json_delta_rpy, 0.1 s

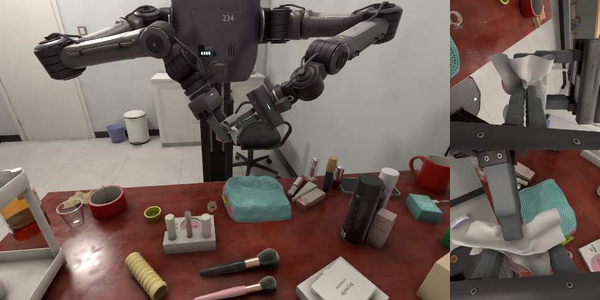R 388 4 193, 20 53 -82, 94 -35 1, 51. L 385 28 211, -22 -79 -57, -29 -50 81, 3. Base. Camera 960 -52 428, -89 8 -45, 9 100 -1

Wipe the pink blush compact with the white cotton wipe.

{"right": {"grip": 0.37}, "left": {"position": {"x": -5.7, "y": -16.3, "z": -1.5}, "grip": 0.05}}
